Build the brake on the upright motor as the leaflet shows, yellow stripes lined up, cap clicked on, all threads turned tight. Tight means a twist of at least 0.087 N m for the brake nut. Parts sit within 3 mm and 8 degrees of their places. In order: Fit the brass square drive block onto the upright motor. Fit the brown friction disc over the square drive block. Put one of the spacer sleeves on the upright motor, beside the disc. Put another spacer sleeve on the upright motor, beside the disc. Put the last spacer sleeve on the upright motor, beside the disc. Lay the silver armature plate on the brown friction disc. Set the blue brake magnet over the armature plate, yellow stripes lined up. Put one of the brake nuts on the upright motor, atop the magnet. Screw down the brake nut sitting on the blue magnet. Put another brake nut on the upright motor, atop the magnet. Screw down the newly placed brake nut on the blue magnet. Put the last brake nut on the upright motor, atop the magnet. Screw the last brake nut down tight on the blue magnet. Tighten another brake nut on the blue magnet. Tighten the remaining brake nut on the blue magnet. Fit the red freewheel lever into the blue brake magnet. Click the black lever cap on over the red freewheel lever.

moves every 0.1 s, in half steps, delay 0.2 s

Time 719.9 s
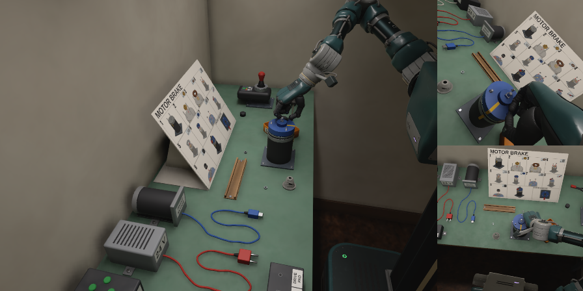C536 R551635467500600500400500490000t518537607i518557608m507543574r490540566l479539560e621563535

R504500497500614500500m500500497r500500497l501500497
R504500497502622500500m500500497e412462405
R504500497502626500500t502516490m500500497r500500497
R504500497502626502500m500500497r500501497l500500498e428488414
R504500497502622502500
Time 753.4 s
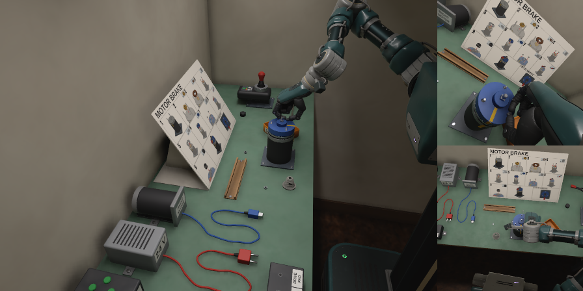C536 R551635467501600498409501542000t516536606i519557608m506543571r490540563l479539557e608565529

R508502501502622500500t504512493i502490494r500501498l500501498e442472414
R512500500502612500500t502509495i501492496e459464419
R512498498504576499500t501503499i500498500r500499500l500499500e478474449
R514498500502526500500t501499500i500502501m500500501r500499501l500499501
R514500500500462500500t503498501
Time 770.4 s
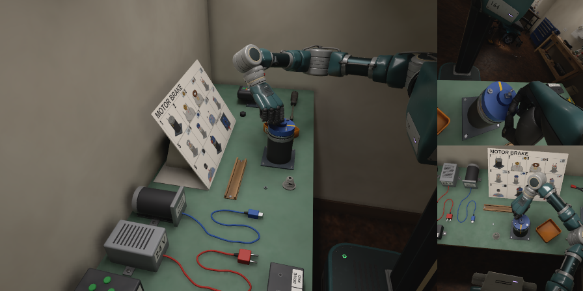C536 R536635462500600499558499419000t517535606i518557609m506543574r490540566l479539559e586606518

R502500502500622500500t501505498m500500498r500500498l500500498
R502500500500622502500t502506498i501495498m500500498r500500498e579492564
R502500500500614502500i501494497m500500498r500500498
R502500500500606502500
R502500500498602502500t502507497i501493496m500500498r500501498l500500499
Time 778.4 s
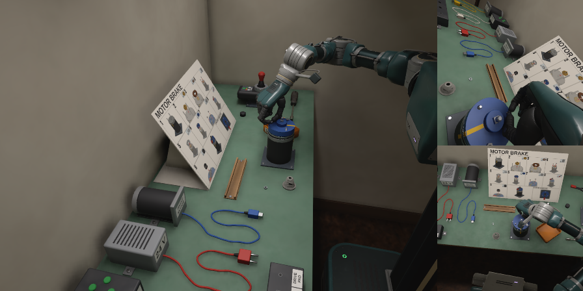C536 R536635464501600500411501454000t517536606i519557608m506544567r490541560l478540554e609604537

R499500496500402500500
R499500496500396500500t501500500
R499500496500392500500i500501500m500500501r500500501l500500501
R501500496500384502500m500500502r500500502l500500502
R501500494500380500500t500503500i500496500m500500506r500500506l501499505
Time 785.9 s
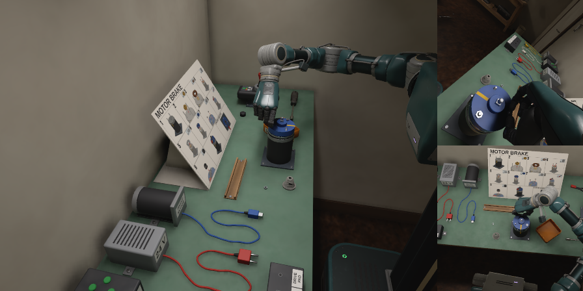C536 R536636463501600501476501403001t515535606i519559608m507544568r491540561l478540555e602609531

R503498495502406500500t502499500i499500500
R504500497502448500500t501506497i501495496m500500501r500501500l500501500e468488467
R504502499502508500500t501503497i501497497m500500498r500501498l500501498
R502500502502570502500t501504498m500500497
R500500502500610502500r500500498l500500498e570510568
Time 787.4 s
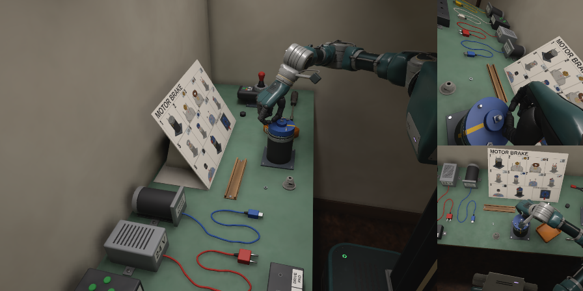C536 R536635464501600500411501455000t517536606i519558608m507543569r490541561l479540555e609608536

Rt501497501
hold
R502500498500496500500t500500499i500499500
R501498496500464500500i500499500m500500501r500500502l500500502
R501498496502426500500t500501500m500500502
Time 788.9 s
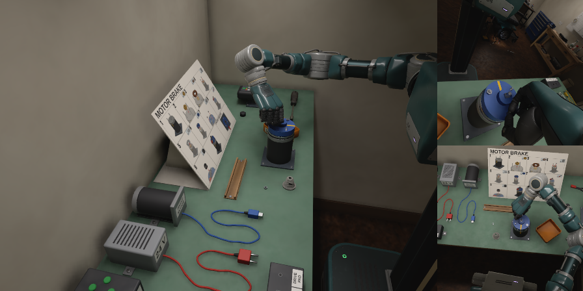C536 R536635462500600500556500417000t518536607i519557609m507543574r490540566l479539560e587610518

R500500502500606502500t501511494i502490494m500500497l501500497
R500500502500622500500i502489494m500500497r500500497l501500497
R502500502500622500500t502513493i503487492m500500497r500500497
R502500500498616502500t502515492i503486491m500500497l500500498
R504500499498610502500t502515491i503485490m500500497r500500497l500500498
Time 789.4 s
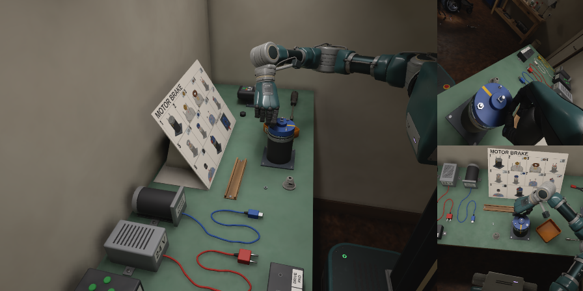C536 R536635463501600501488501401000t517536606i518557608m507543570r490540562l479539556e598608528

R504500499498606500500m500500497l500500498
R504500497500600500500t502514492i502486491e513504508
R504500497500572502500t501506497i501494497m499500500r499500500l501500500
R503500495t499500500i499500500m500500502r500500502l500500501
R503500493500478500500t499499500i498501500
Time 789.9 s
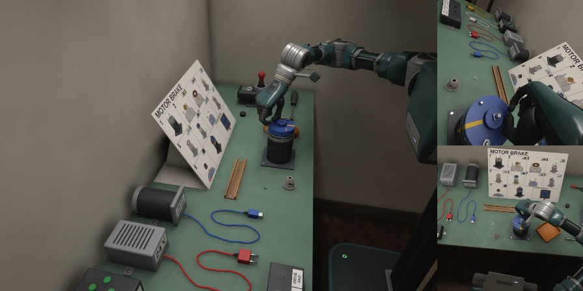C536 R536635464501600500413501450000t517537606i520557608m507543566r491540559l479539553e609606536

R501500494500432500500t500497500i499502500r500500501l500500501
R499500496500404500500i499503500
R500500498500396502500
R499500496500392502500
R501500496500386500500m500500503r500500502l500500502
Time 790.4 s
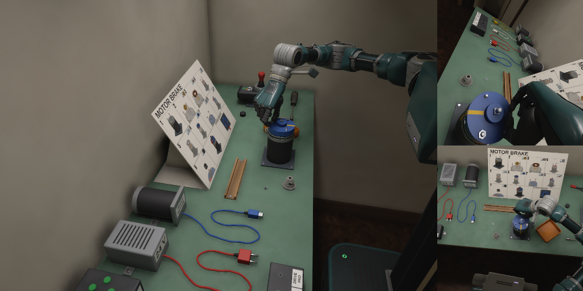C536 R536635463501600501442501419002t517534606i519559609m507543568r490540561l479539555e608608535

R503498493500380500500t500503500i500496499m499500506r500500505l500500505e426498441
R503498493500380500500t501505500i501494499
R503498495502392502500
R504500497502430500500t500499500i500499500
R504500497502482500500t500503497i500496497m500500499r500500499l500500499
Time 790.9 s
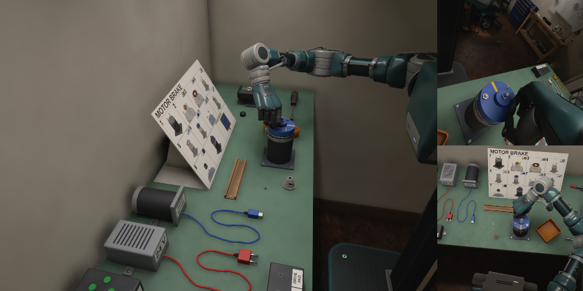C536 R536635463500600500531500405000t517536606i518558608m506543573r490540565l479539559e592610523

R502502500502546500500m500500498r500501498l500500498e527502530
R500502502502596502500t500504498i501496498m500500497
R502500502500620502500r500501498l501501498
R502500502498624502500t501504499m500500498r500500498
R502502500498618500500t502505498i501495497m500500498l500501498e572490555
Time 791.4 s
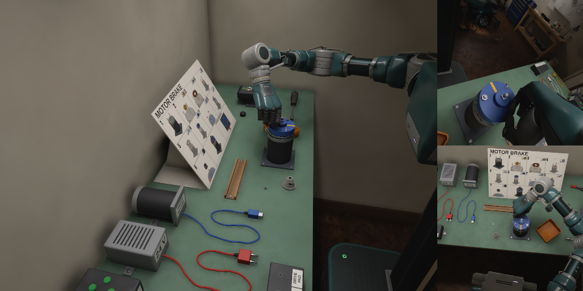C536 R536635463500600501517501401000t517536605i519557607m506543572r490541564l478539558e592609523

R502502500498610500500i501494497r500500498
R502502500500606500500t502506498i501493497l500500499
R504502499500602502500t501506497i501493496m500500499e523494515
R502500498500582502500t500503499i500496498e502510500
R502500498498546502500t500500499i500500499m500500501r500500501
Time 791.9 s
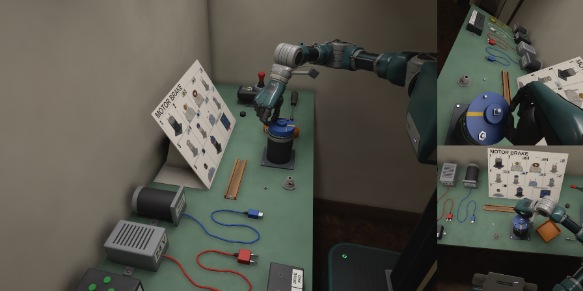C536 R536635464501600501425501434000t517536606i519557608m506543569r490541561l479540556e608607536

R502500498500496500500t500499500i500501500m500500501e505500503
R501502496502444500500t500498500i500502500e505496503
R499500496502410500500
R499500496500398502500t500499500i500501500
R499498496498394502500
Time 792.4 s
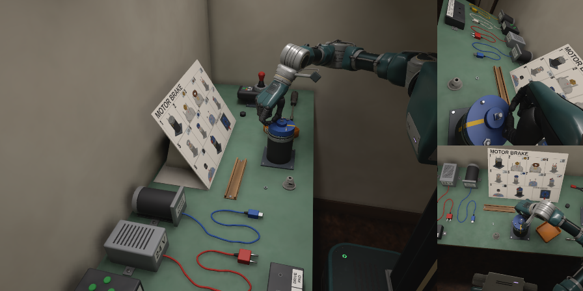C536 R536636463501600501424501435001t517535605i519558608m506543570r490541562l479540556e609607536

R501500494500388500500t500501500
R503498493500380500500t501501501m500500505r500499504l500499504
R503498493500378500500t501504501
R503498495500384500500e428490430
R504500497502418500500t500500499i500498499m500500501
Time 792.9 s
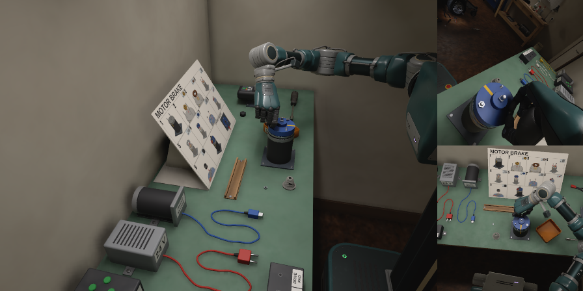C536 R536636463500600500515500401001t517535606i519559608m506543572r491540564l479539558e597611527

R504500497502464502500t500502498i500496498m500500498r500501499l500500499
R502500498502528502500r500501498l500500498
R502500500502586500500m500500497r500500497e551504555
R502500502500616500500t500504498r499500498l501501498
R502500502500622500500i500497499m500501498r499500498
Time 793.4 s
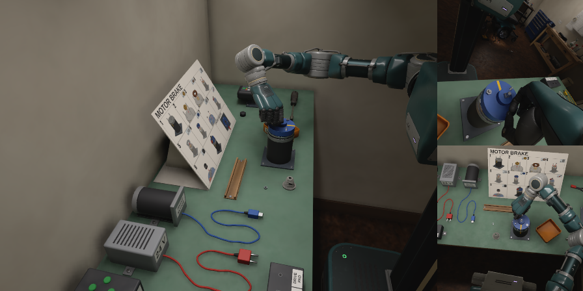C536 R536635462500600500551500414000t518535606i519557607m506543573r491541565l478539559e588609519

R500500500500618502500
R500502500500612502500t501504499i501496499m500500498l500500499
R502500500498608502500t501505498i501495498r500500499
R502500500498604502500i501494497l500500499
R502500498498590502500t501503499i501496498e509504505
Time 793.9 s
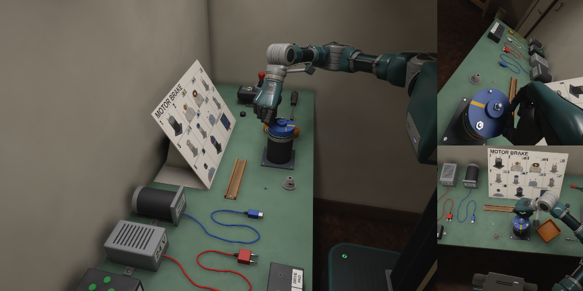C536 R536635463501600501444501417000t517536605i519557607m506544570r490541562l479540556e605609534

R502500498500552502500t500501500i500499500
Rt500499500i500501500m500500501r500500501l500500501
Rt500498500i500502500
Rt500497500i500503500
hold
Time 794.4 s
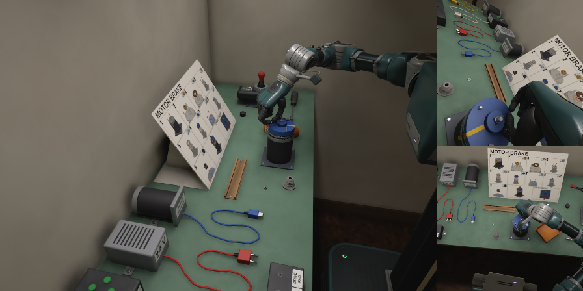C536 R536635464500600500410500456000t517536606i519557608m506543569r490541562l478540556e608608536

Ri499502500m500500501r500500501l501500501
R501500496500488500500t500500501i499500500m500500503r500500502
R501500496500450498500m500500503l501499502
R499500496500416498500r500500502
R499498496500398500500m500500502
R499498496500394502500r500500501l500500501
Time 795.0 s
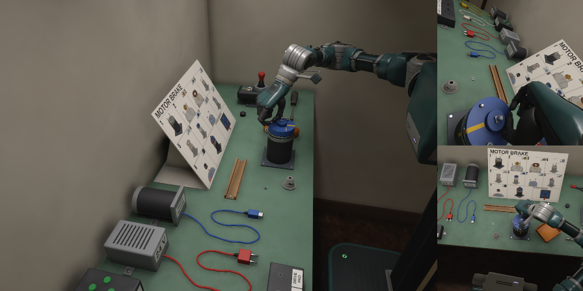C536 R536636463501600500418501443003t517534606i518560608m506543572r490540564l479540558e608609536

R501500496500388502500
R503500495500382500500i500499500
R503500493502380500500t500504500i500495500
R503498495502382500500e424482429
R503498495502414500500t500504500i500495500e447472450
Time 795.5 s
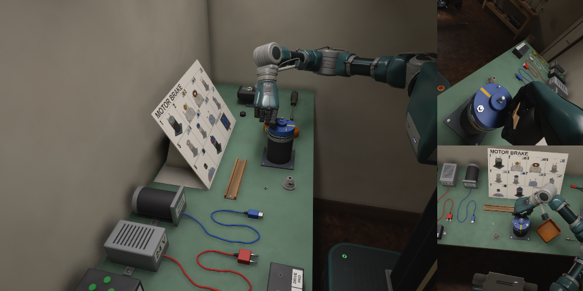C536 R536636463500600500501500400003t517534607i518560608m506543574r490540566l479539559e597612527

R504498497502458500500t500500499i500499499
R504500499502522500500t501503497i501497497m500501499r500500499l500500499e515492518
R502502500502580500500t501504497i501496497m500501498r500500498l500500498
R500500502500614502500
R500500502500622502500m500500498r500500498
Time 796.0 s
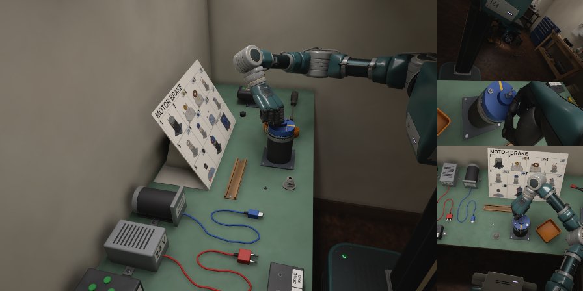C536 R536635462500600500557500418000t517535607i518557608m506543574r490540566l479539559e588608519

R502500500498620502500t501505498i501495498m500500498l501500499
R502500500498614502500m500500498r500501498l501501498
R502500500498608500500t501506498i501494498m500500498
R502500500500604500500t501506497i501493497r500501498
R504500499500594502500t501505498i501495498r500500499e511504506
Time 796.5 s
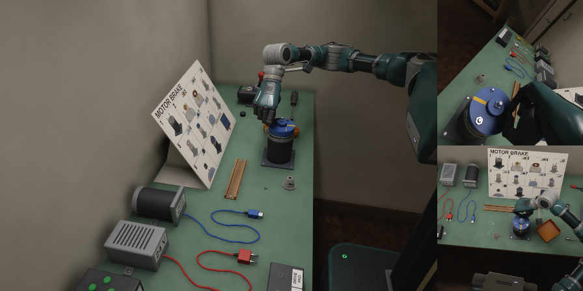C536 R536635463501600501462501407000t517536606i519557608m507544571r490540563l479539557e605608534

R502500498498562502500t500501499i500499499r500500501
R502500498498518502500t500499500i500501500m500500501l500500501
R501502496502462500500t500498500i499502500r500500501
R501502496502422500500i500502500
R499500496500402500500
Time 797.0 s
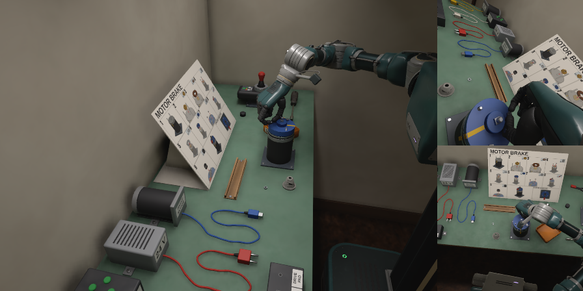C536 R536635464501600499410501456000t517536606i519557608m507544569r490541562l479540556e609608536

R499498496500394500500
R501498494500390502500t500501500
R501500494500384502500e436502452
R503500495500380500500t501505500i500495500m500500504r500499504l500499503
R503498495500380500500
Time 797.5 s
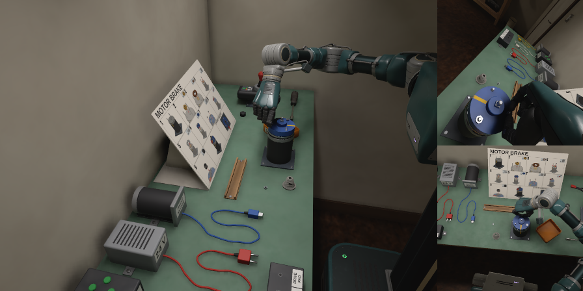C536 R536636463501600501464501407002t517534606i519559608m507544570r490541563l479540556e602611531

R503498495500402500500t500499500i499500500
R502500498502444500500t501505496i501495496m499500500r500500499
R502502500502502500500t501510494i502491494m500500497r500500497l501500497
R502502500502564500500t500507497i501494497e539502542
R502500502502606500500t500508497i501493497m500500497r500500497
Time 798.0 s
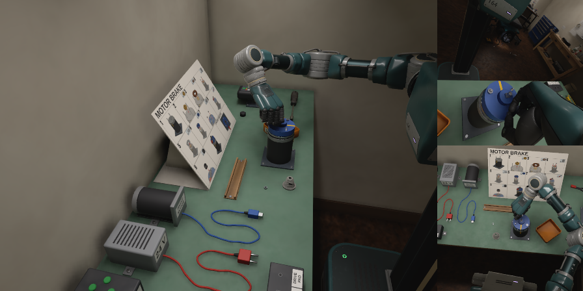C536 R536635462500600499556499417001t518535607i518557608m507544574r490540566l478539559e586609517

R502500502502622502500t501508496m500500497r500500497l500500498
R502500500500622502500t503509496i502492496m500500497l500501498
R502502500498616502500i502491495m500500497r500501498e569492552
R504502499498610500500t503510495l500501498
R504502497498604500500i501490494m500500498r500501499
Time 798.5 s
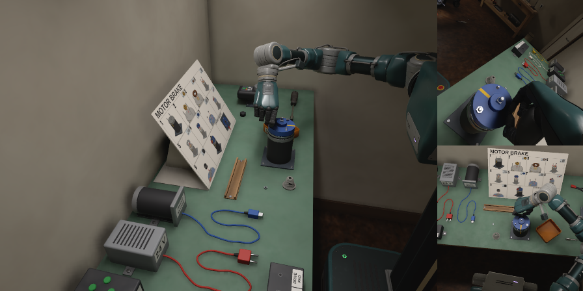C536 R536635463501600501478501402000t516536606i519557608m506544569r490540561l479539555e601610531

R506500497498600502500i501491495e518500511
R503500495500572502500t501504498i501496498m500501500l500500501
R503500495500534502500t500499500i501500500m500500501r500500501
R503500495500478500500i500501500
R501502494500430500500t500498500i500502500
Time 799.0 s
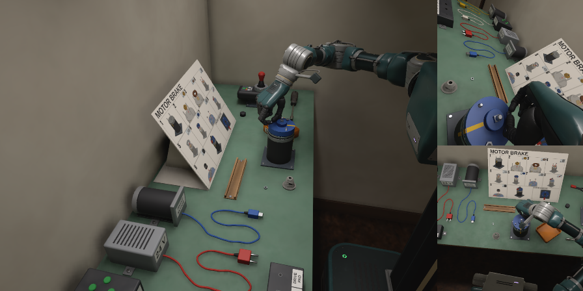C536 R536635464501600500411501454000t516536606i519557608m506544566r490541560l479540554e608608536

R499502496500404500500i500502500
R499500496500396502500
R499498496500392502500t500499500
R501498494500386500500
R503500493500380500500t501503501i499497500m500500507r500499505l501499505e426496441
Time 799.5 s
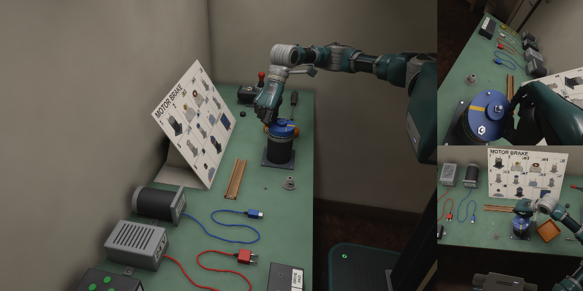C536 R536636463501600500442501418002t516534606i519559608m506544567r490541561l478540555e606610534

R503498495500380502500t501504501i499495500
R504498497502392502500t501500500i500495500
R503500495502432500500t501499499i500499499e457482456
R502500498502482500500t501503497i501496497m500500499r500500499l500500499e489478492
R502500502502546500500t500506498m500500498r500501498l500500498e530486536
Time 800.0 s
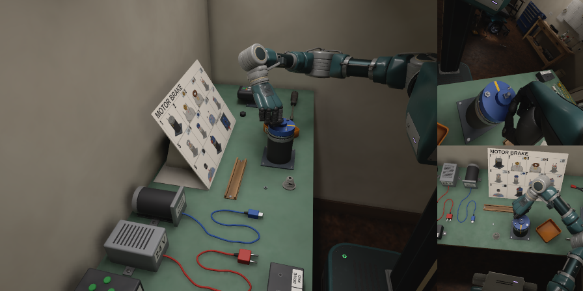C536 R536635462500600500548500413000t517535607i518557609m506544574r491540566l479539559e588610519

R502500502502596500500m500500497
R502500502500620500500m500500497r499501498l500500498
R502502502500624502500t502505498i501495498r499500498l500500498
R502502500500618502500t502505498i501494497m500500498
R502502500498612502500t502506498i501493497r500500498
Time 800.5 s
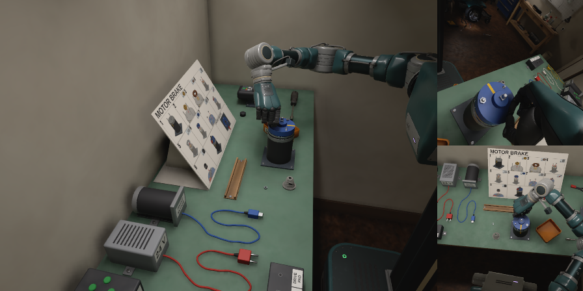C536 R536635463501600501506501400000t516536606i519557608m507544571r490541564l479539558e597607528

R502502500498606502500t502506497m500500498l500500499
R504500499498602500500t502507497i501492496e520496511
R504500497498580500500t501503498i501496498m500500499e507514503
R503500495498542502500t500499500i500501500m500500501r500500501l500500501
R503502495500512502500
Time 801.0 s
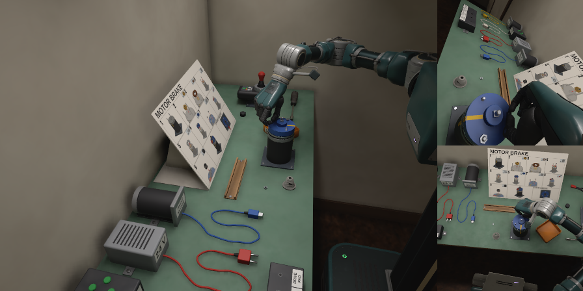C536 R536635464501600500420501440000t516536606i518557608m507544569r490541561l478540556e609605537

Rt500498500i500503500
R502500498t500497501i500503500
Rt500497500
Rt501499500i500503500m500500502r500500501l501500501
R501498496500478500500t501501500i499500500m500500503r500500502
